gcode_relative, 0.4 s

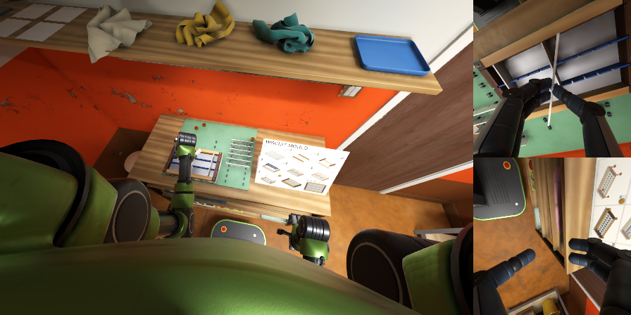R 186 -223 971, 38 0 -93, 93 -1 38, 45, tips 0 -32 130, 12 31 130, -12 30 130. L 469 352 931, -3 -6 -100, 47 88 -7, 0, tips 0 8 144, 12 -7 146, -12 -7 146. Base. Camera 94 12 1754, 45 8 -89, 18 -98 0

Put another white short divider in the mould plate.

T2 G91 G1 X1.9 Y81.4 Z-9.9 A-1.1 B0.4 C18.6 S0.0
